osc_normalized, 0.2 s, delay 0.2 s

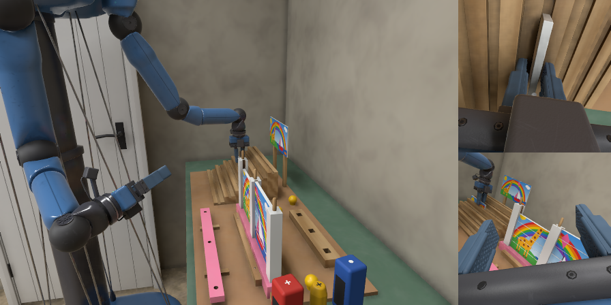R 383 -159 309, 32 93 19, 79 -37 49, 94. L 380 597 112, 0 0 -100, -89 -45 0, 20. Base. Camera 785 -752 581, -31 91 -29, 95 31 -3

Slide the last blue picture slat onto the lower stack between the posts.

[0.000, 0.000, 0.000, 0.000, 0.000, 0.000, -1.00, 0.000, 0.000, 0.000, 0.000, 0.000, 0.000, 1.00, 0.000, 0.000, 0.000]
